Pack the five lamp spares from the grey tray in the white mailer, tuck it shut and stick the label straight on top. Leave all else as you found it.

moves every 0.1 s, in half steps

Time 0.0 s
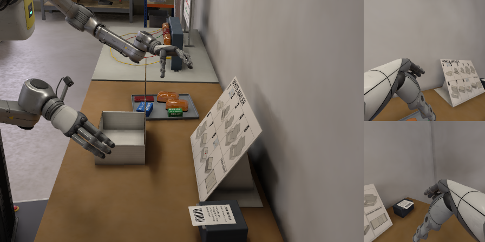C527 R456639485575566506533470410104t509490633i525612635m507613635r489613631e335597464 L501646651526562426410543504104t509510633i525388635m506387635r489387631e387613721

R497498500 L497498500
L499498502
L504496508501498498500
L508494519504496495500
L516492529509492492500
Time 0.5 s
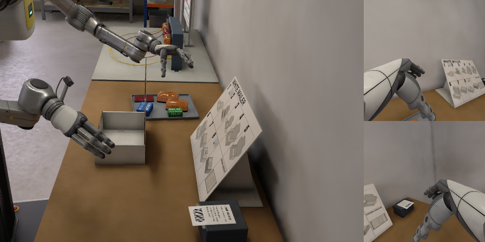C527 R456639484574567506533470410104t509490633i525612635m507613635r489613631e335596464 L502645653528562427410544504104t509510633i525388635m506387635r489387631e387613721

L523490542513488490500e501490508
L529490554517486490500
L532490567520484490500
L534490578526482489500
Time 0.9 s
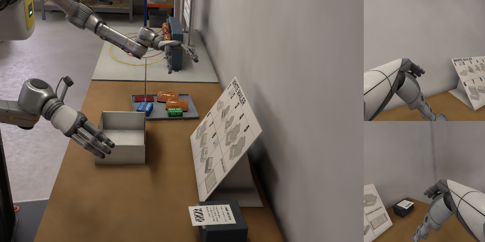C527 R456639484574566506533470410104t509490633i525612635m507613635r489613631e335596464 L508644662537567436413549501104t509510633i525388635m506387635r489387631e387611723

L532494587530480490500
L531496596533480492500
L526500602537480498500e500480517
L518502606540482503500e497482518
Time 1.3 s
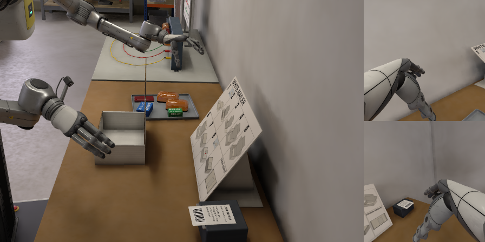C527 R456639485574567506533470410104t509490633i525612635m507613635r489613631e335596464 L517643686551577462416555501104t509510633i525388635m506387635r489387631e387607726

L505512604544488511500e498482516
L498512603545492514500e501480516
L487514598546498519500e498478516
L476516589545504524500e500478517
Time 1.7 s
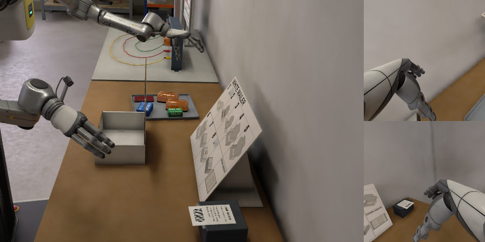C527 R456639485574567506533470410104t509490633i525612635m507613635r489613631e335596464 L517647710543590492411544513104t509510633i525388635m506387635r489387631e387603730

L465516576541512526500e500476517
L458516563538522529500e500474517
L453510550536530529500e501474516
L450504537530538527500e501474516
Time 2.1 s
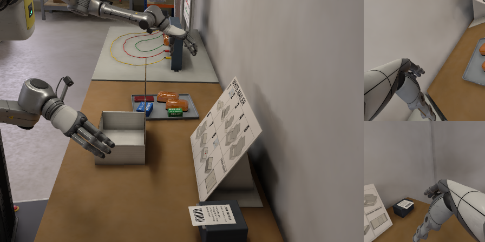C527 R456639485574566506533470410104t509490633i525612635m507613635r489613631e335596464 L508651725526596514409519536104t509510633i525388635m506387635r489387631e386598734

L448498523524544525500e501472516
L446492512519550524500e501472516
L446486502514554521500e502474514
L448480496509558514500e500474513
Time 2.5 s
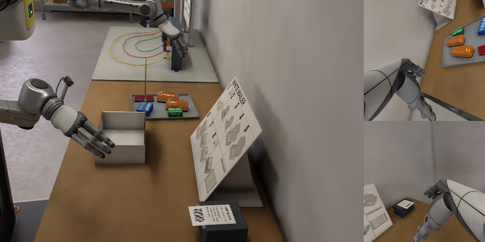C527 R456639485574566506533470410104t509490633i525612635m507613635r489613631e335597464 L498651728517596521423499564104t509510633i525388635m506387635r489387631e384592738

L454476488506558509500e502474511
L458472483501558506500e503476510
L460470480498556503500
L466468479496552499500
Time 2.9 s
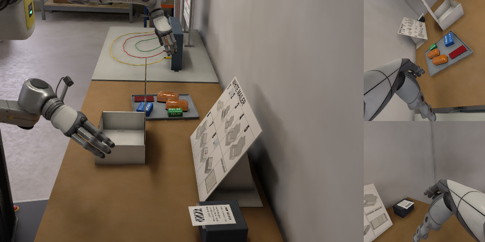C527 R455639485574566506533470410104t509490633i525612635m507613635r489613631e335596464 L488646726520597517457493590104t509510633i525388635m506387635r489387631e383587740

L470468480495546496500
L474472481494540495500
L478476483494534495500
L482478487494526495500e502488504
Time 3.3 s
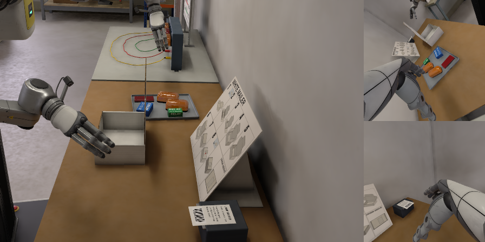C527 R456639485574566506533470410104t509490633i525612635m507613635r489613631e335596464 L482639720528596504492498600104t509510633i525388635m506387635r489387631e383585742

L487484490495518496500
L492490494497512498500
hold
hold
